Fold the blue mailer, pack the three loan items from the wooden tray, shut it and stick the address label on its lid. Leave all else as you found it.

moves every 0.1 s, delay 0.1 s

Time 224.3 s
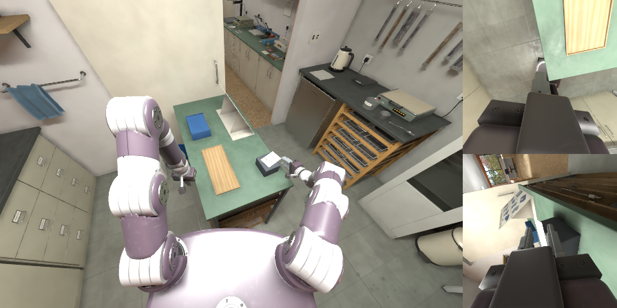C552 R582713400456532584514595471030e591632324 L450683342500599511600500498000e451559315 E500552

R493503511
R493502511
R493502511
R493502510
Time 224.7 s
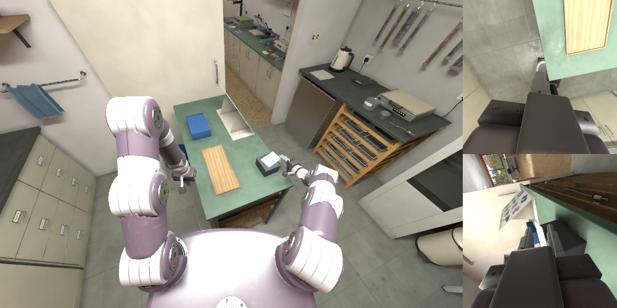C552 R580715405456531584514595473030e588637324 L450683342500599511600500498000e451559315 E500552

R496501506
hold
hold
hold
R498497498
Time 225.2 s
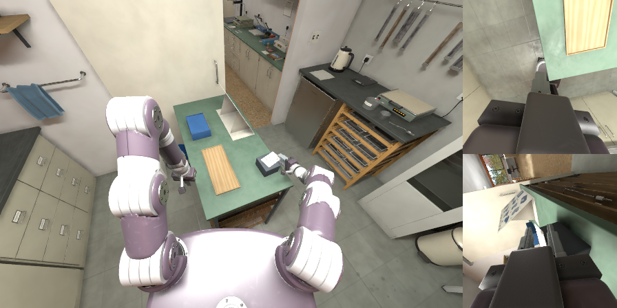C552 R579716408456531584514595472030e586640324 L450683342500599511600500498000e451559315 E500552

R497495497500500500470
hold
hold
hold
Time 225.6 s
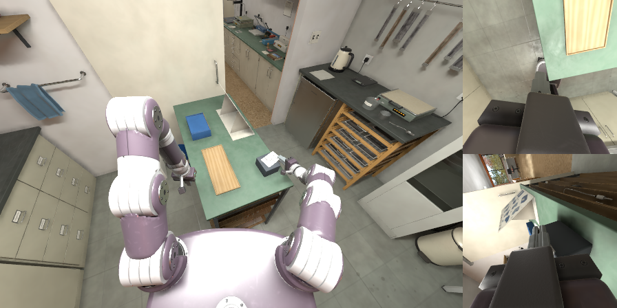C552 R578715407456531584514595472000e586638325 L450683342500599511600500498000e451559315 E500552

hold
hold
R499498499
R498493499
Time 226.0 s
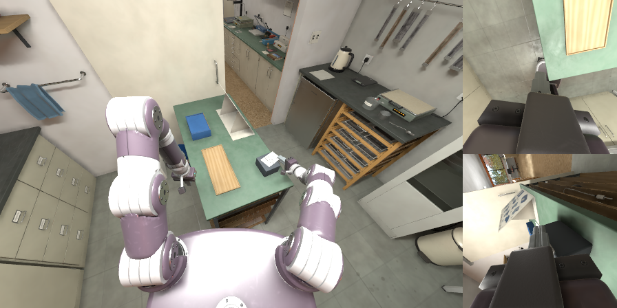C552 R578715407456531584514595472000e586638325 L450683342500599511600500498000e451559315 E500552

R498488498
R498486497
R497486497
R497484497
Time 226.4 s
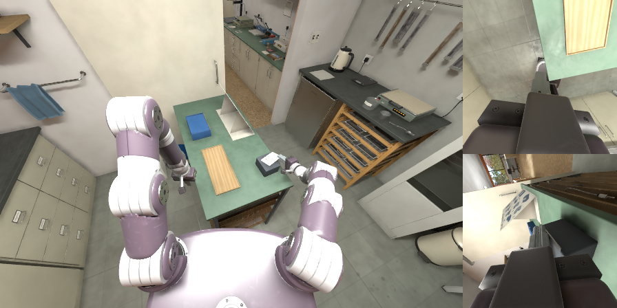C552 R578711407456531585514595472000e587633326 L450683342500599511600500498000e451559315 E500552

R496482496
R495480495
R495478494
R495476494
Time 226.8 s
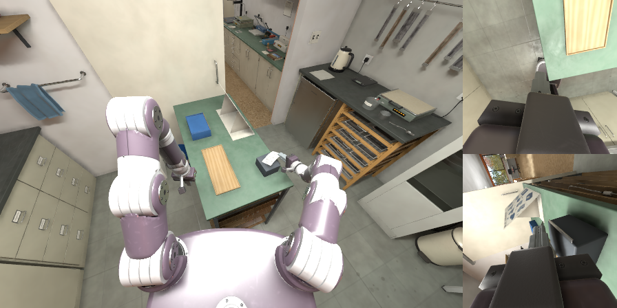C552 R577704405457531585514595472000e587625327 L450683342500599511600500498000e451559315 E500552

R495474494
R494475495
R495478495
R496483496
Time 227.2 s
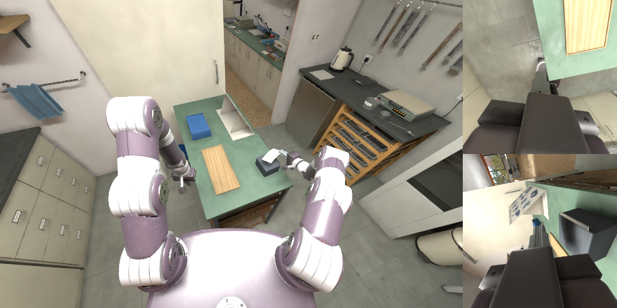C552 R575694403457531585514595472000e587613328 L450683342500599511600500498000e451559315 E500552

R498489497
R498494499
R499497499
hold
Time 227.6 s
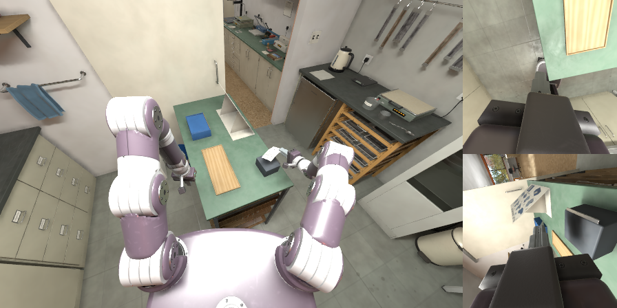C552 R574690403457531585514595472000e587608328 L450683342500599511600500498000e451559315 E500552

hold
R494489493500499500500
R488480487500497500500
R480483479501492500500
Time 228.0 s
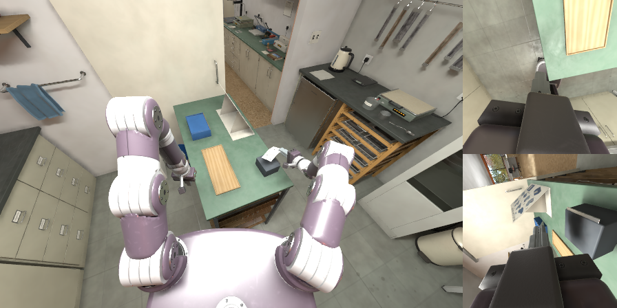C552 R573688401456531584514595472000e586606327 L450683342500599511600500498000e451559315 E500552

R475493473501486501500
R473499470501483501500
R473500470501482501500
R473500470501482501500
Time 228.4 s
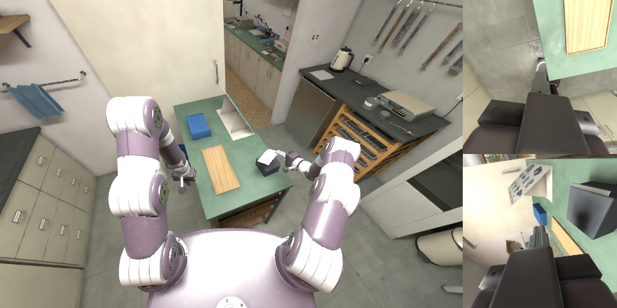C552 R564684392443530576517595476000e587601326 L450683342500599511600500498000e451559315 E500552

R472500469501482501500
R472500469501482501500
R472500469501482501500
R474500471501483501500
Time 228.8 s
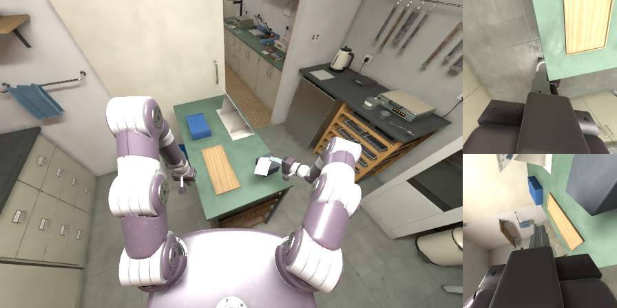C552 R553684379425528561521596482000e587602326 L450683342500599511600500498000e451559315 E500552

R477500474501485501500
R484500482501489501500
R490500489500493500500
R495499495500497500500
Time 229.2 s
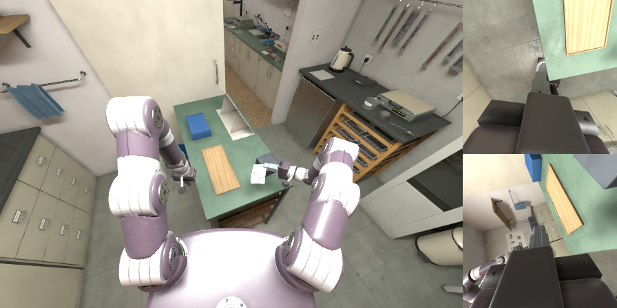C552 R544684370415526545523597488000e586603327 L450683342500599511600500498000e451559315 E500552

R498499498
hold
hold
hold
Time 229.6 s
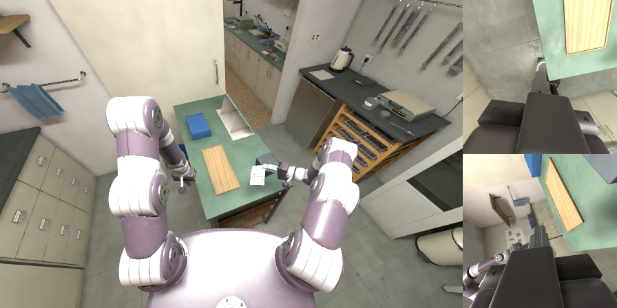C552 R543685369413526543523597488000e586603327 L450683342500599511600500498000e451559315 E500552

B500504496
B499512489
B497521480
R496498498 B497529472
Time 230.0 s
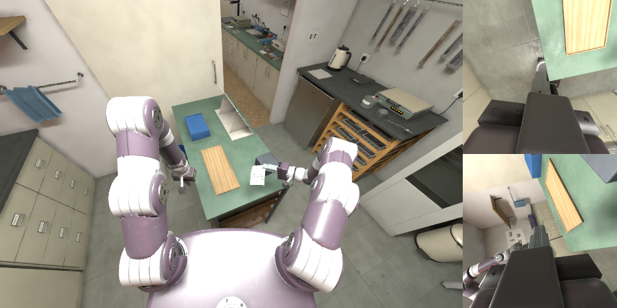C552 R542685368413525543523597488000e584603327 L449683342500599511600500498000e450559315 E500552

B496537465
B496545458
B496552451
B496557445
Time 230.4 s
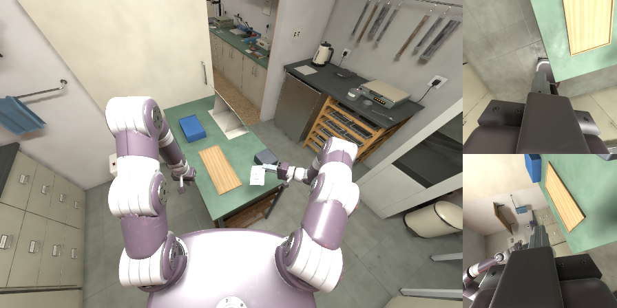C552 R543684369413526543523597488000e586602329 L450683342500599511600500498000e451559315 E500552

B495562440
B495567436
B495569434
B495572432
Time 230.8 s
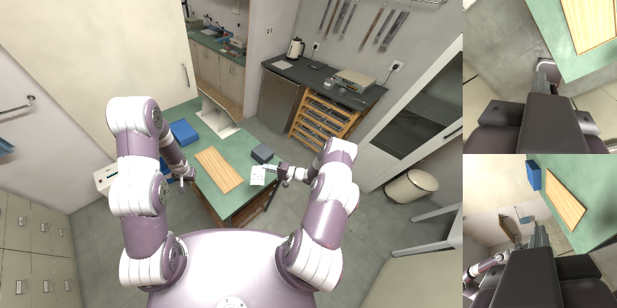C552 R543684369413526543523597488000e587603330 L450683342500599511600500498000e452559315 E500552

B495573430
B496572431
B496572432
B495569435
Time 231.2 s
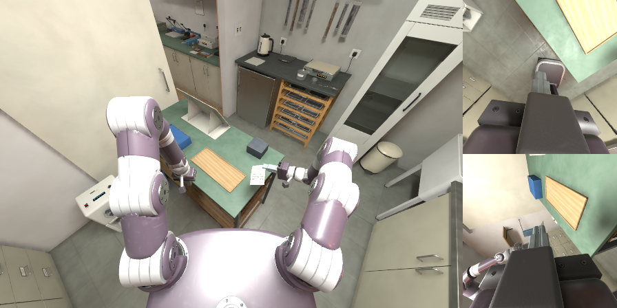C552 R544684369413526543523597488000e588603330 L450683342500599511600500498000e453559316 E500552

B495566436
B496561441
B496557446
B496550452
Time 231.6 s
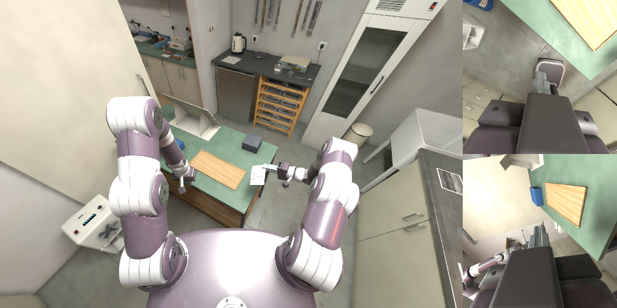C552 R544684369413526543523597489000e588603330 L451683342500599511600500498000e453559315 E500552

B496543459
B496536466
B497527474
B498519482
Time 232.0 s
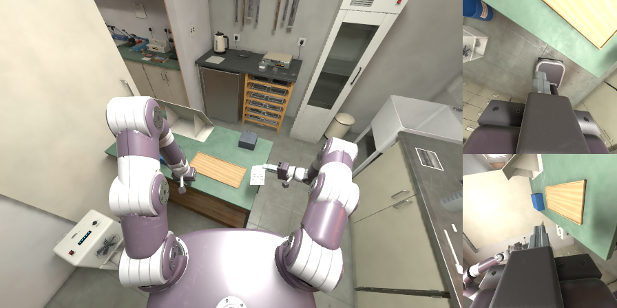C552 R544684369414526543523597488000e588603328 L451683342501599511600500498000e453559315 E500552

B499510490
B500505497
B503507499
B506514499
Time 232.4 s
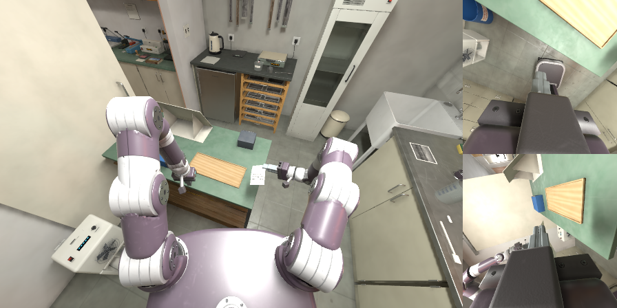C552 R543684369413526543523597488000e586603327 L450683342500599511600500498000e451559316 E500552

B508523498
B511531497
B514538496
B517545496
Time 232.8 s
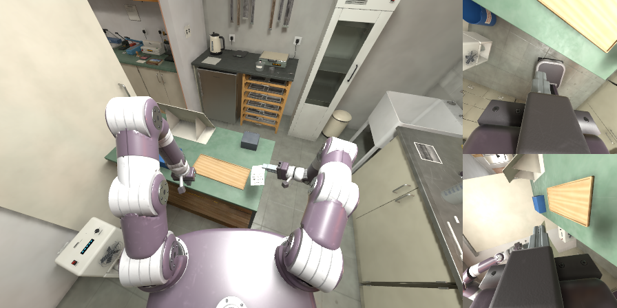C552 R542684369413526543523597488000e586603327 L449683342500599511600500498000e451559315 E500552

B519551495
B521556494
B522560494
B524563493
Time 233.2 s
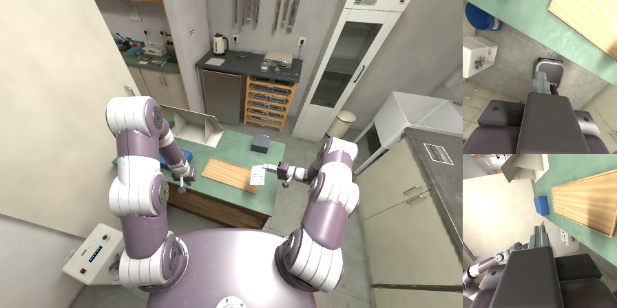C552 R543685369413526543523597488000e588603326 L450683342500599511600500498000e453559314 E500552

B525566493
B526568493
B526569493
B525568493
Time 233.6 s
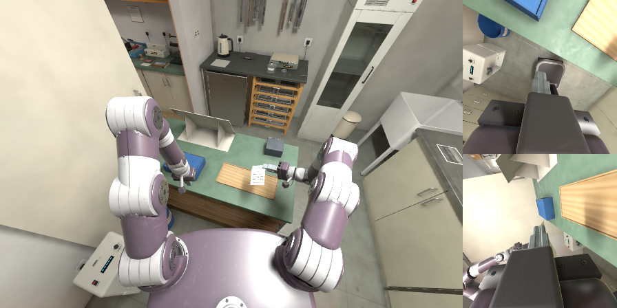C552 R543684369413526543523597488000e589603326 L450683342500599511600500498000e454559314 E500552

B524567493
B524566493
B523562494
B522557494
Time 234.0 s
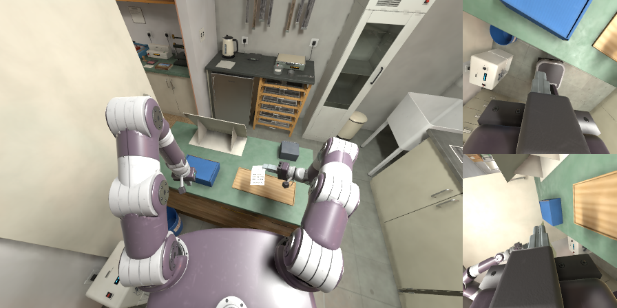C552 R543684368413526543523597488000e589603326 L450683342500599511600500498000e454559314 E500552

B520552495
B517546495
B515540496
B512533497
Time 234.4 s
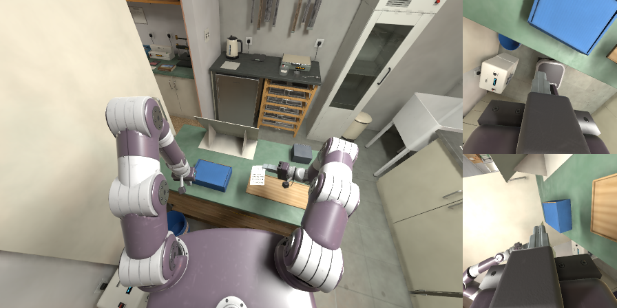C552 R544685368413526543523597488000e589603325 L451683341501599510600500498000e454559314 E500552

B509525498
B506517498
B504510499
hold
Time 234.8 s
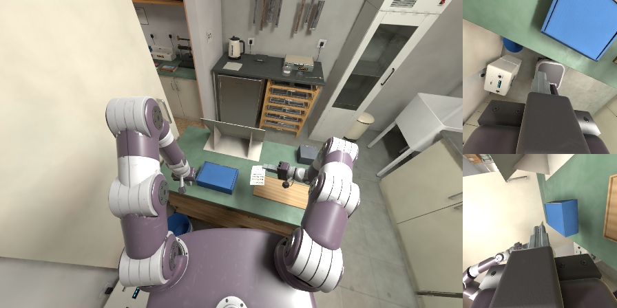C552 R544684368414526543523597488000e588603326 L451683341501599511600500498000e453559315 E500552

hold
hold
hold
hold
